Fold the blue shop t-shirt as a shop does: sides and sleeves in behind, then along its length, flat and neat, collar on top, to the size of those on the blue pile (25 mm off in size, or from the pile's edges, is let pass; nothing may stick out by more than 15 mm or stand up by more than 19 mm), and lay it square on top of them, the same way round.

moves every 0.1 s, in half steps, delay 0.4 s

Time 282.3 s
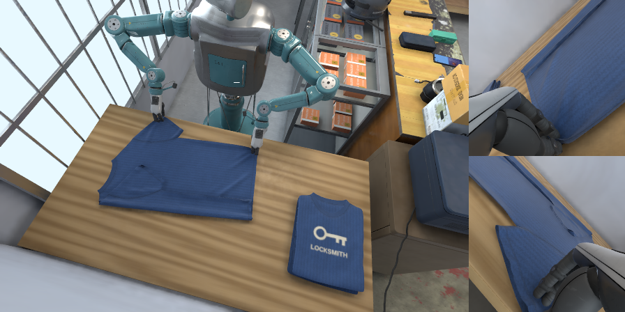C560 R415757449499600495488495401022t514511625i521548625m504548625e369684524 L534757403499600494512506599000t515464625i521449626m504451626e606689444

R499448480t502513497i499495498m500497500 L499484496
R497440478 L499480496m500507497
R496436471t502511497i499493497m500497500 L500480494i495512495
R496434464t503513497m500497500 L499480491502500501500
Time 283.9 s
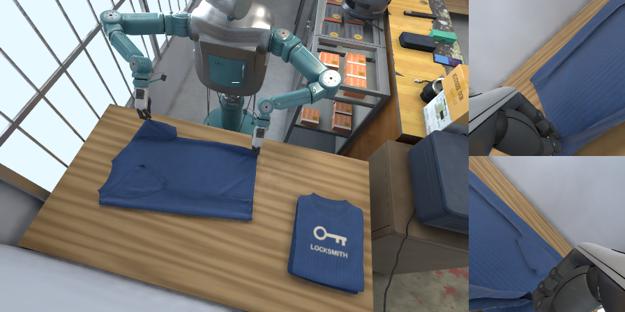C560 R411720423499600491488490401000t514537623i522542623m505544624e372670511 L533746397499600493512507599000t515462625i521450625m504454625e606683444

hold
Ri499497498m500501499
Rt503506498i500498499m500501500
Rt502497500i500503500m500503501
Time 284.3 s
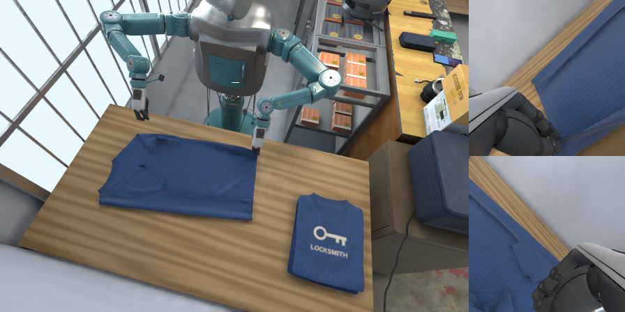C560 R411717419499599490488490401000t514537623i522543623m505544624e373669509 L533745396499600493512507599000t515462625i521450625m504454625e606683443

Rt502496501i500504501
Rt501496501
Rt501500500i500499500 L499500497
Rt501507498i500495498m500498499
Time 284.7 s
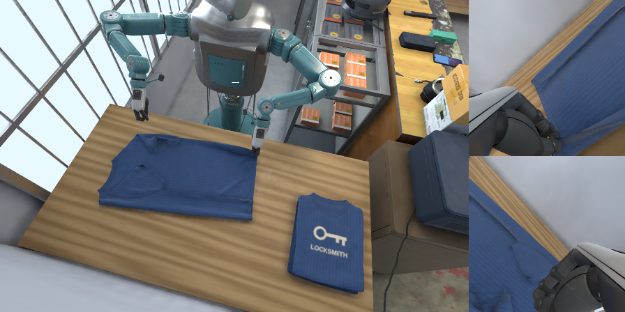C560 R411717419499599490488490401000t513538622i521545624m505546623e373669509 L533745396499600493512507599000t515462625i521450625m504454625e606683443

Rt500502501i500503501m499502501 L500500500
Rt500501501i500503501
Rt500502501
Rt500504501
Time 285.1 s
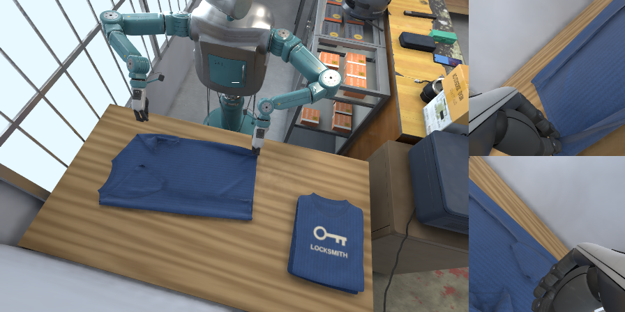C560 R411717419499599490488490401000t515534623i521548624m505549624e373669509 L533745396499600493512507599000t515462625i521450625m504454625e606683443

hold
Rt500505500
Rt501503500i500501500
R501502498500502500500t500494500i500509501m500509501
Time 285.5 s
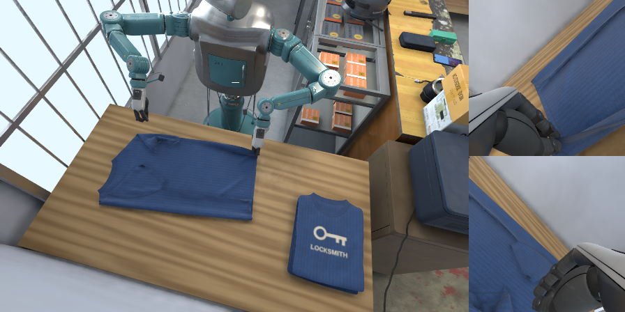C560 R411717419499599490488490401000t515537624i521550625m504550625e373669509 L533745396499600493512507599000t515462625i521450625m504454625e606683443

R501506496500506500500t500480501i501518502m500522502
R502510494500512500500t500473499i500526500m500525500
R501512492500516500500i500521499m501517499
R502514490503520499500i499513499m501512499
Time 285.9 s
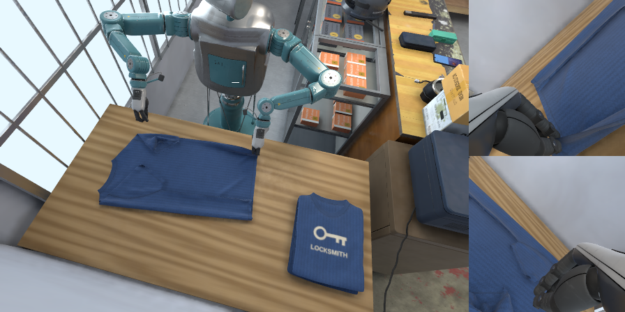C560 R411717419499599490488490401000t515540625i521551625m504551625e373669509 L533745396499600493512507599000t515462625i521450625m504454625e606683443

R501516485503522499500e512490473
R502520484503526499500i500502500m500504500e517492464
R502522484500530500500
R502526484501534498500
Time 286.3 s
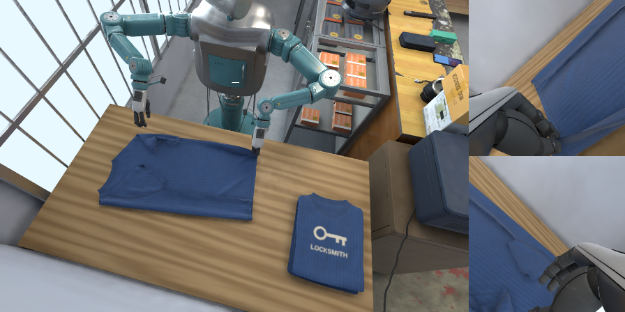C560 R411719417498599490480490402044t515517625i522576626m504575626e374669506 L533745396499600493512507599000t515462625i521450625m504454625e606683443

R502528482503536499500
R502532482503536499500
R502534482503538499500
R502536484503540499500
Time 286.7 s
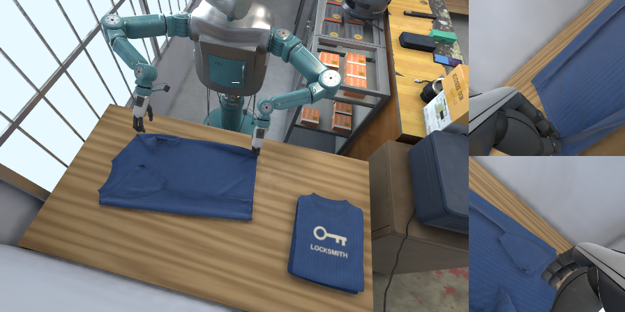C560 R411723414497600492462492408054t515512624i521581626m504581626e377668499 L533745396499600493512507599000t515462625i521450625m504454625e606683443

R501540485503540499500
R501542485503538499500e535514457
R500542487503536499500e537514458
R501544492503532499500
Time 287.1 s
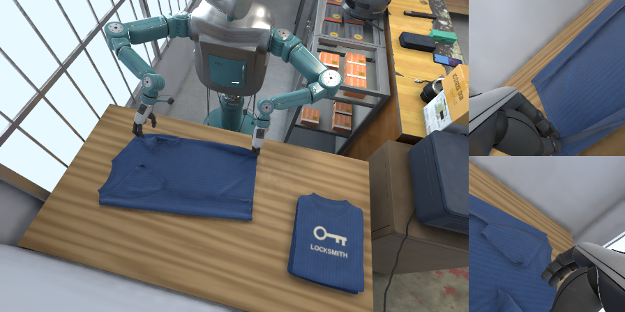C560 R412729411497600495438494421054t515512624i521581626m504581626e383671489 L533745396499600493512507599000t515462625i521450625m504454625e606683443

R500546494503528499500 L500502500
R499544496501524498500
R499542497501520498500
R499538497501516498500
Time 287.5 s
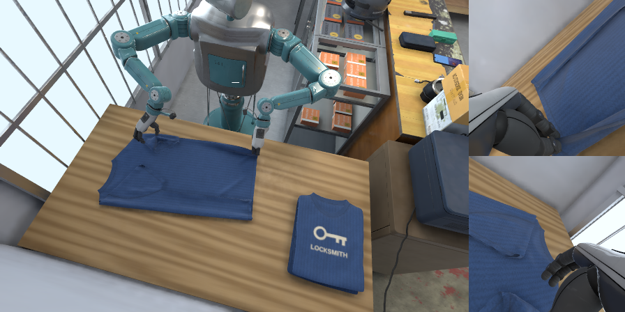C560 R412738408497600497418496442054t515512624i521581626m504581626e390674480 L533745396499600493512507599000t515462625i521450626m504454625e606683443

R499534497501514498500
R498530499501512498500
R498524499501510498500
R500516500501506498500
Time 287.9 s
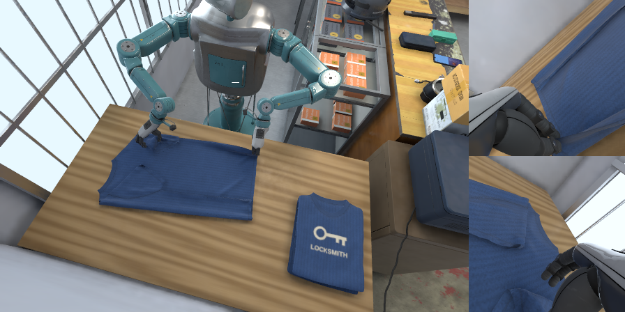C560 R412748407498600499409498458054t515512624i521581626m504581626e395680475 L533745396499600493512507599000t515462625i521450626m504454625e606683443

R501508498500504500500
R500504500
R500502500
hold
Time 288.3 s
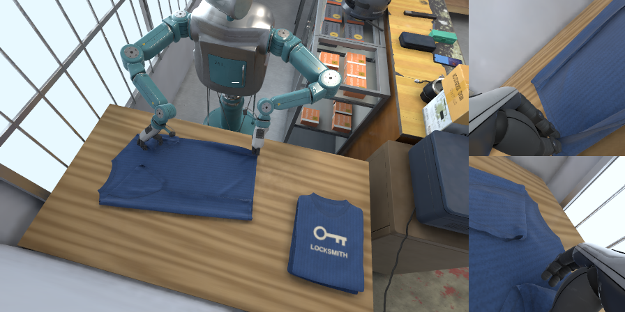C560 R411754406500600500406500467054t515512624i521581626m504581626e397684473 L533745396499600493512507599000t515462625i521450626m504454625e606683443

hold
hold
hold
hold
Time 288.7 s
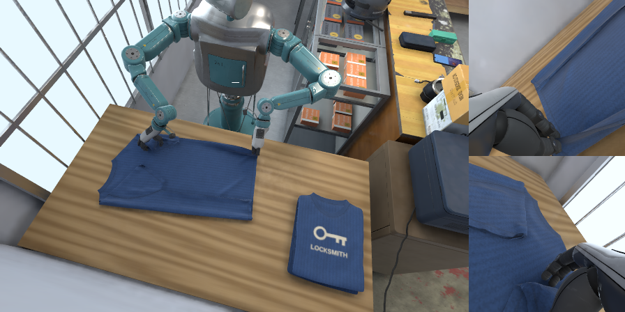C560 R411756406500600500405500469054t515512624i521581626m504581626e398685473 L533745396499600493512507599000t515462625i521450626m504454625e606683443

R501500498
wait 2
Rt500501501m500499500
Rt500506501i500495500m500495500 Lt503470487i498520491m501508495
Lt505460478i496527485m502512492
Ri500494500m500494500 Lt505459477i497528484
Rt500505500i500494500m500494500
Ri500494500m500494500 Li496527485
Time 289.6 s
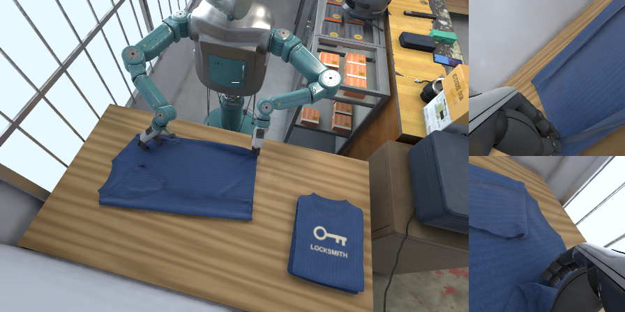C560 R412756406500600500405500469053t515513624i521581626m504581626e398685473 L533745396499600493512507599000t515462625i521450625m504454625e606683443

Rt500505500i500493500m500494500
Rt500505500i500493500m500494500
Rt500506500i500493500m500494500
Rt500506500i500493500m500494500
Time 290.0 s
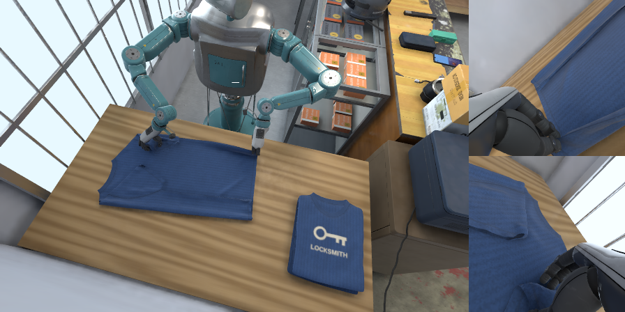C560 R412756406500600500405500469039t515520625i521573626m504573626e398685473 L533745396499600493512507599000t515461625i521451625m503455624e606683443

Rt500506500i500493500m500494500
Rt500506499i500493499m500494499
Rt500506499i500493499m500494499
Rt500506500i500494500m500495500
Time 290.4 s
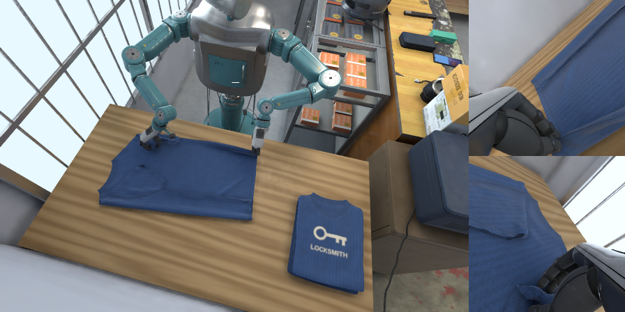C560 R412756406500600500405500469025t515526625i521565626m504566626e398685473 L533745396499600493512507599000t515461625i522451625m503455624e606683443

Ri500495500m500496500
Rt500504500i500495500m500495500
Rt500505500i500494499m500495500
Rt500506500i500494499m500495500
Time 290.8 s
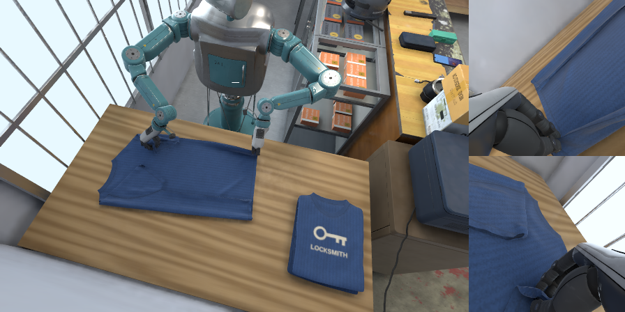C560 R412756406500600500405500469009t515533624i521556625m504558625e398685473 L533745396499600493512507599000t515461625i522451625m503455624e606683443

Rt500506500m500495500
Rt500509499m500494499
Rt501514496i498492497m500496498
Rt503530488i497482492m500491495
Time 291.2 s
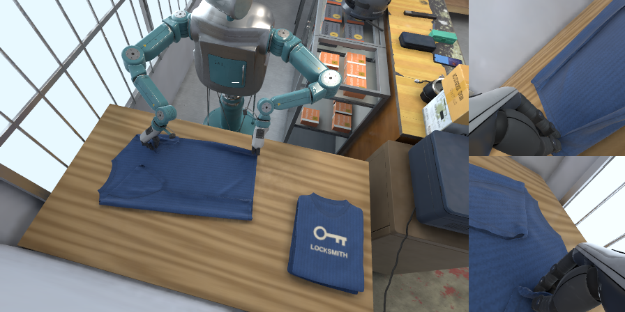C560 R412756406500600500405500469001t515536625i522551626m504553626e398685473 L533745396499600493512507599000t515461625i522451625m503455624e606683443

Rt506542478i496473486m501487492
Rt507544475i496471483m501486491
Ri496473485m502486492
Ri496475485
Rt508542476
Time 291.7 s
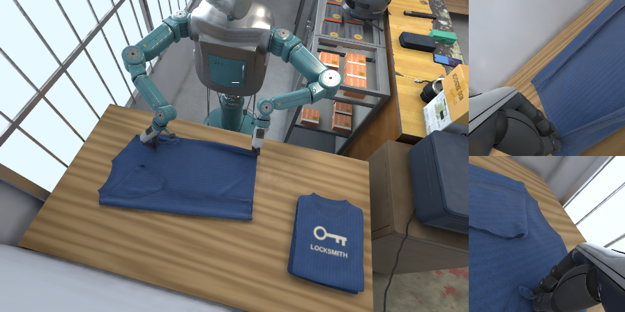C560 R412756406500600500405500469000t514537626i521550626m504550626e398685473 L533745396499600493512507599000t515461625i522451625m503455624e606683443

hold
hold
hold
hold
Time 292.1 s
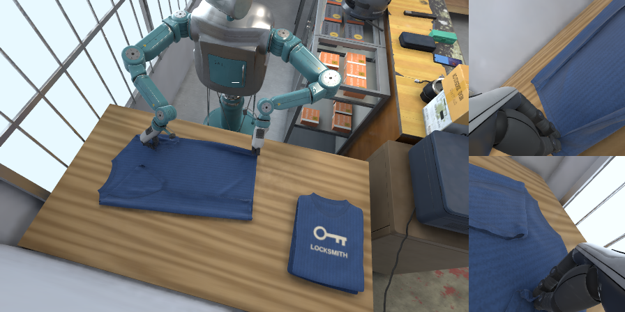C560 R412756406500600500405500469000t513540625i522547625m505550626e398685473 L533745396499600493512507599000t515461625i522451625m503455624e606683443

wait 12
R500496500
R500490500
R499478497e497482501
R499468497e497476501
R499462496
R499462497
R499466497
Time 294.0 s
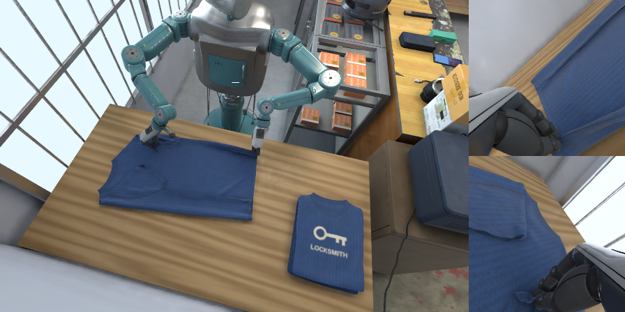C560 R412754406500600500405500469000t513540625i522547625m505550626e398684473 L533745396499600493512507599000t515461625i522451625m503455624e606683443

R499476497
R501486498
R500494500
hold
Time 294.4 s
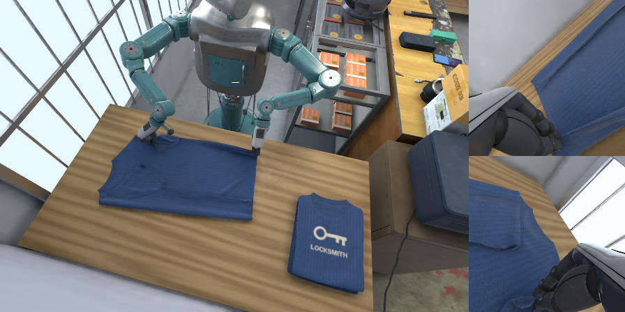C560 R411746405500600500405500469000t513540625i522547625m505550626e397680473 L533745396499600493512507599000t515461625i522451625m503455624e606683443

hold
hold
R500500500
R498496499
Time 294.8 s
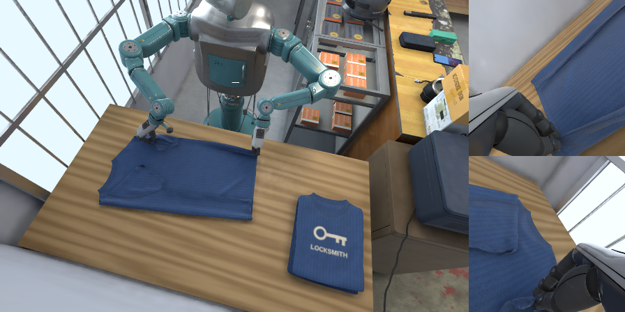C560 R411744405500600500405500469000t513540625i522547625m505550626e397678473 L533745396499600493512507599000t515461625i522451625m503455624e606683443

R496488499
R492480497498502499500 L500502500
R491472497496502501500
R489464494496502501500 L500504500498500499500
R488460493496502501500
R485458495496502501500 L501504503
R485456495495502502500e495474507
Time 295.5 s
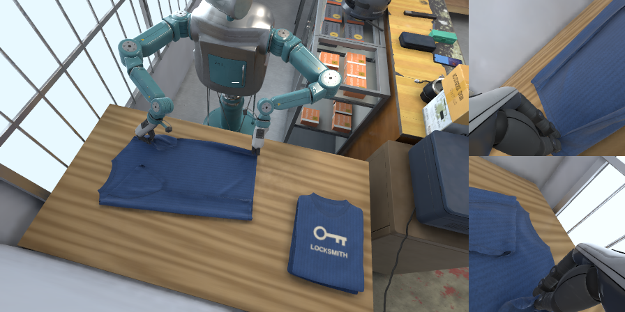C560 R410741405500600500405500469000t513540625i522547625m505550626e397677474 L533745396499600493512507599000t515461625i522451625m503455624e606683443

R487456495495502502500 L499502502
R487458495496502501500 L500502500
R487464495497502501500 L500504500
R489468494497502501500 L500504500497500501500
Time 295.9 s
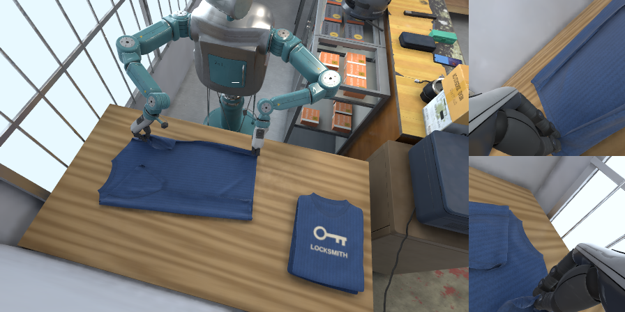C560 R408733403499600496404498470000t513540625i522547625m505550626e395674475 L533746396499600492512508599000t515461625i522451625m503455624e606684443

R495476496
R494486498497500501500
R496494501 L499500502
hold
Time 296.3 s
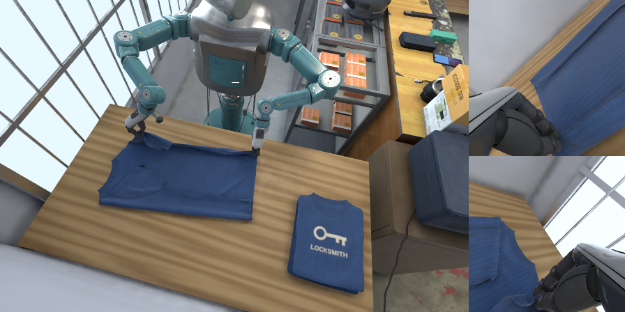C560 R405724402498600493404496472000t513540625i522547625m505550626e394670476 L533747396499600492512508599000t515461625i522451625m503455624e606684443

hold
hold
B501500500
B509501500
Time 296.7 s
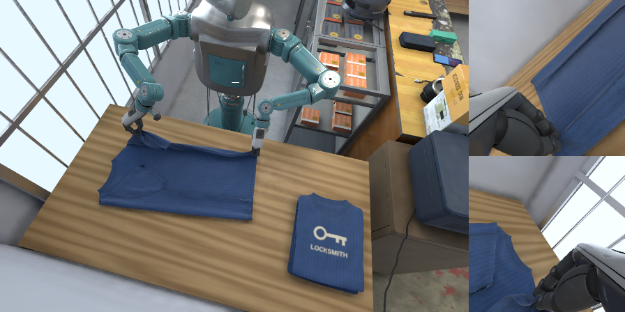C560 R404721402498600491404495472000t513540625i522547625m505550626e394668477 L533747396499600491512509599000t515461625i522451625m503455624e606684444

R501500498 B523503500
B538505499
B547506499
B548506500
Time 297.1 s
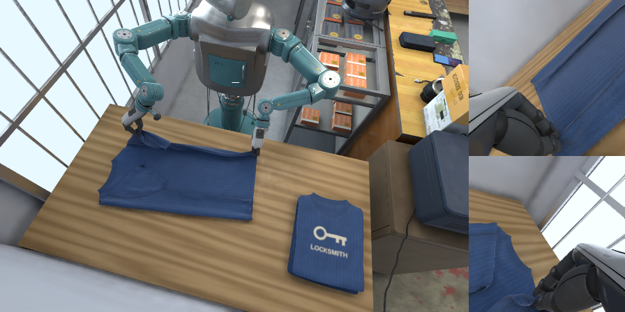C560 R404721402498600491404495472000t513540625i522547625m505550626e394668477 L533747396499600491512509599000t515461625i522451625m503455624e606684443

B540505500
B525503499
hold
hold
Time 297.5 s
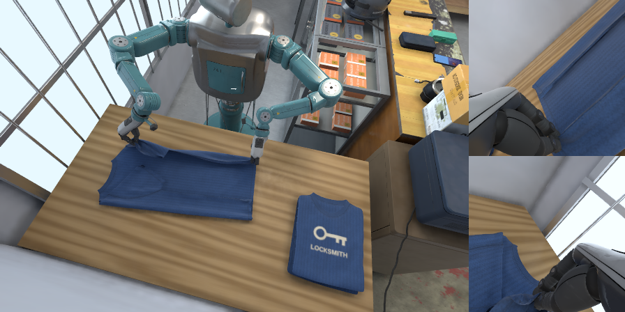C560 R402721387498600491404495472000t513540625i522547625m505550626e392668463 L531747381499600491512509599000t515461625i522451625m503455624e604685429

hold
hold
hold
hold
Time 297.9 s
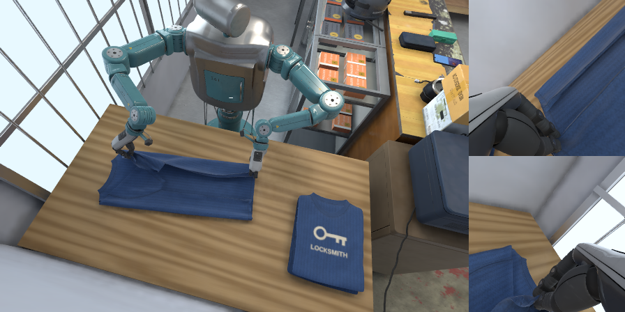C560 R400721374498600492404495472000t513540625i522547625m505550626e391668450 L529747368499600492512509599000t515461625i522451625m503455624e603684416

hold
hold
hold
hold
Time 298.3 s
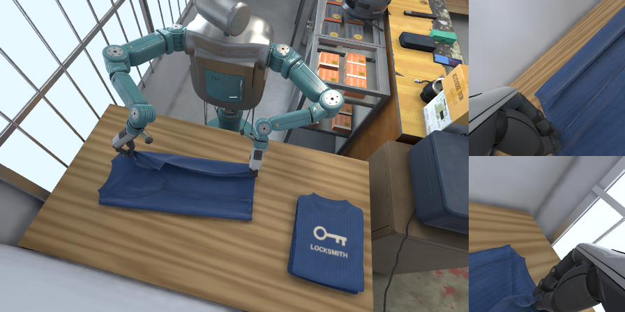C560 R400721376498600492404495472000t513540625i522547625m505550626e391668451 L530747370499600491512509599000t515461625i522451625m503455624e603684417

R499502497
R499506491497500501500 L500502500
R499512485496502501500 L501504498498500499500
R499516480494502500500 L499506497
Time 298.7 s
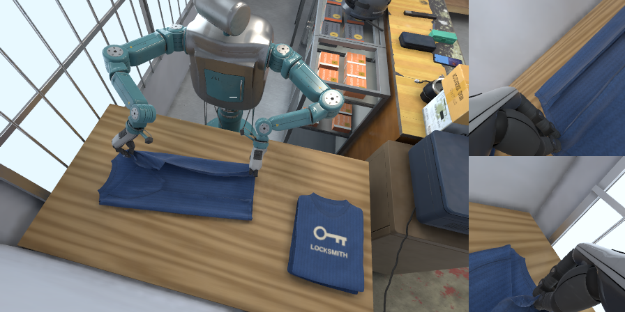C560 R400721376498600491404495472000t513540625i522547625m505550626e391668451 L530747370499600491512509599000t515461625i522451625m503455624e603684417

R497520473491502501500 L499506497497500501500
R496524469490502503500 L499508496496500501500
R498528465489502502500 L501510496496500501500
R497534463489502502500 L499510496496500501500
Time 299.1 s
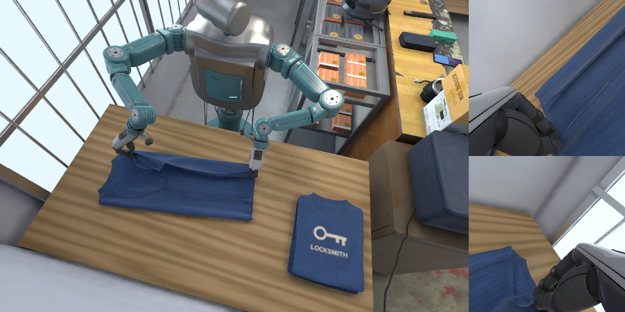C560 R400722374497599490404495473000t513540625i522547625m505550626e391669450 L530747370499600491512509599000t515461625i522451625m503455624e603685417

R497536463486502503500 L499510496496500501500
R496540464486502503500 L500510494496500501500
R497542467486502503500 L502510494496498501500
R496544469486500503500 L499510496496500501500
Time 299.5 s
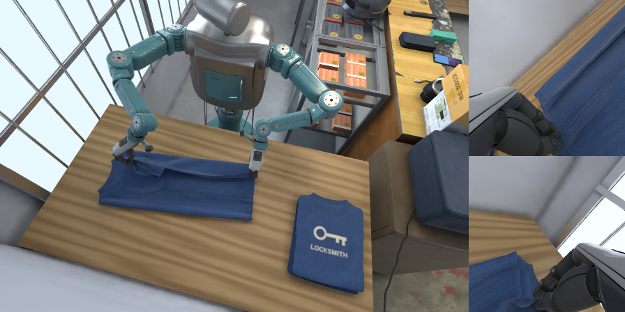C560 R400727367496599483404492475000t513540625i522547625m505550626e394673447 L530749369498599488512512599000t515461625i522451625m503455624e603686417

R498546471487500502500e520522486 L499510496496500501500
R498546476489500502500e519524490 L499510496496500501500
R499542480488500504500 L501510496496500501500
R498540482490500503500 L499510496496500501500
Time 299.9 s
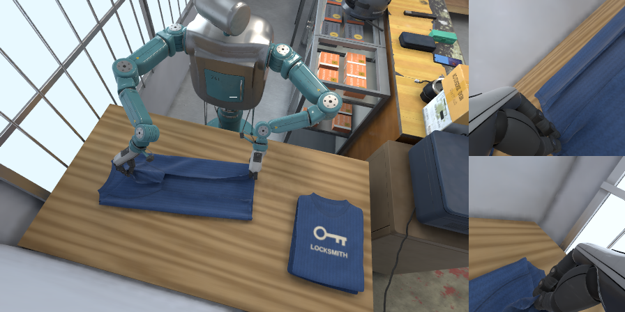C560 R399735359493596474403487477000t512540625i521547624m505550626e398679444 L530751367498599485512515598000t515461625i522451625m503455624e602688417

R497534484491500501500 L499506496
R498528489491500501500 L501506498497500501500
R500520494 L500504500
R499512496497500501500 L500504500
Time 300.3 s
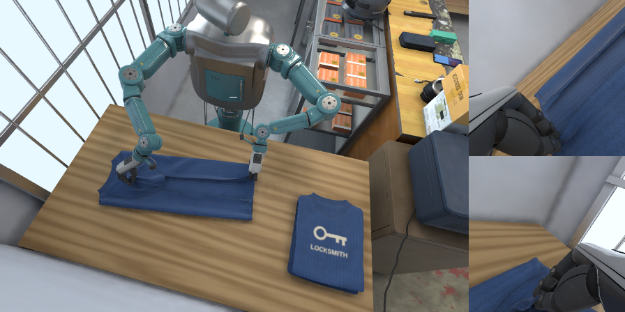C560 R398745353491594466404483478000t512540625i521547624m505550626e402685442 L530753366498598482512518598000t515461625i522451625m503455624e602689417

R499506497497500501500
hold
R500500500
hold
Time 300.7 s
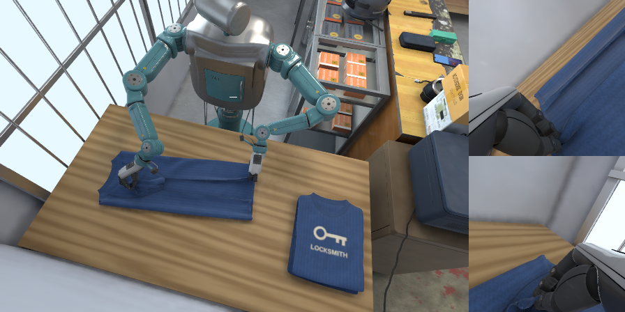C560 R398751351491592461404481479000t512540625i521546624m505550626e404690441 L530754366497598480512521597000t515461625i522451625m503455624e602690417

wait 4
R499500502
hold
hold
hold
R501500498 L499500496
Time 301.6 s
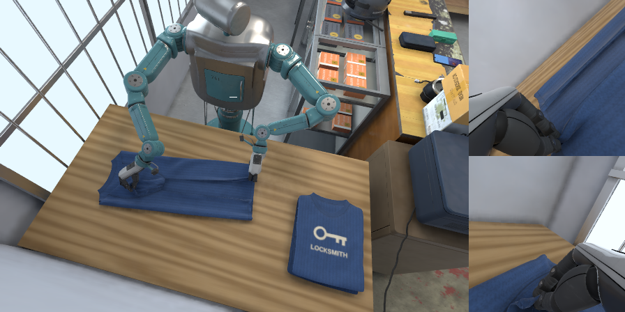C560 R398752350490591460404481479000t512540625i521546624m505550626e405690441 L529755366497598480512521597000t515461625i522451625m503455624e602690417

R499500496 L500500494
R499502496 L499500491
R499502496 L498500489
R499502496 L498500489
R501502496 L499500491
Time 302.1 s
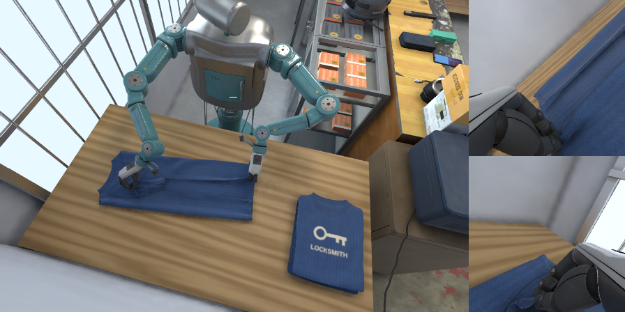C560 R398752350490591460404481479000t512540625i521546624m505550626e405690441 L529755365497598480512521597000t515461625i522451625m503455624e602690417

hold
hold
hold
hold
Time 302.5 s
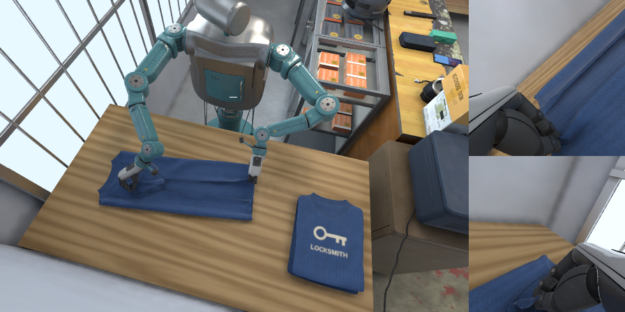C560 R397752349490591460404481479000t512540625i521546624m505550626e406691440 L529755363497598480512520597000t515461625i522451625m503455624e601690416

R498500499t507538480i496479488m500488493 L499500496t505463480i496524487m502509494
R499500497t505518491i499497497m500502497 L500500494t502483492i499504497m500494499
Rt502489499i500519502m498517500 L499500491t500510499i500482501m500480501
R501498498t502477500i500526502m498522500 L499498491t500522500i500475500m500469503
Rt504474500i499523500m498518500 L498498493t500528501i499476499m501474500
Rt501484500i499516499m499512500 L498498493t500517501i499486499m501487499
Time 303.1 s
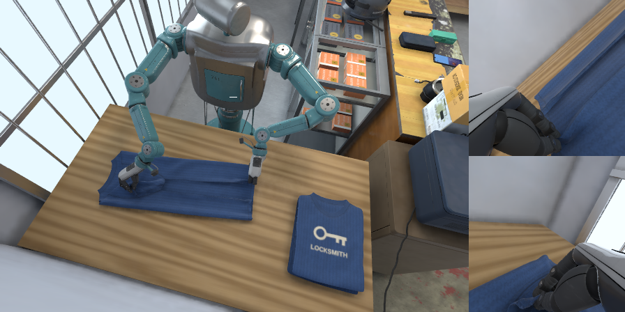C560 R397752349490591460404481479000t513540625i522546624m508551626e406691440 L529755362497598480512521597000t515461625i522451625m503455624e601690416

R501498498t500495500i500507500 L498500493t500505500i499496500
Ri500503500 L498500493
Rt500501500 L498500493i500501500
L499498491m500501500
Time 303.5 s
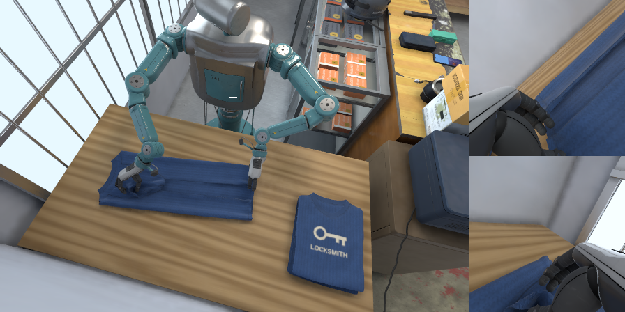C560 R397752349490591460404481479038t515519624i521571625m504572625e406691440 L529754361497598480512521597041t515481624i521425625m504424625e600690416

R498498499 L499498491
R499498497 L500498494
L500500494
R501498498 L498498493
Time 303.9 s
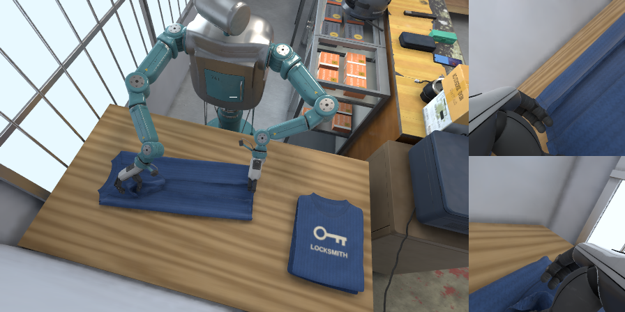C560 R397752349490591460404481479044t515517624i521576625m504576625e407691440 L529754359497598480512520597044t515483624i521424625m504423625e600690415

R500494500 L498496495
R499486502503500499500 L499490496501502498500
R501474504 L501480498503506499500e504480499
R500464506503500499500 L501472498504508499500
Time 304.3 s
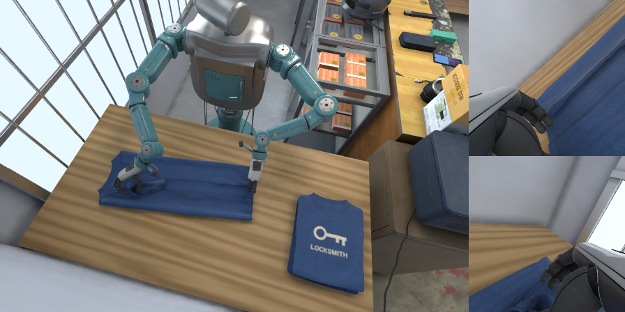C560 R397751348490591460404481479044t515517624i521576625m504577625e407691440 L529754357497598480512521597044t515483624i521424625m504424625e599690415

R501454509504500499500e486466503 L501464496506510500500
R502446511504500499500e485460505 L499458496507512498500
R503444516507500498500 L502454494508516496500
R505444521511500498500 L502452494508522496500
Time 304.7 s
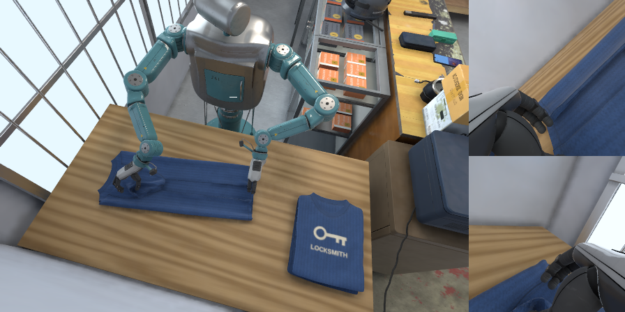C560 R397747349491592461404481479044t515517624i521576625m504577625e406689440 L528751357497598481515519597043t515483624i521424625m504424625e599688415

R509444527514500497500 L503452492508528496500
R512444532514500497500 L503454492508532496500
R513450539516500497500 L507456492508534496500
R515454542517500495500 L507458492508534496500
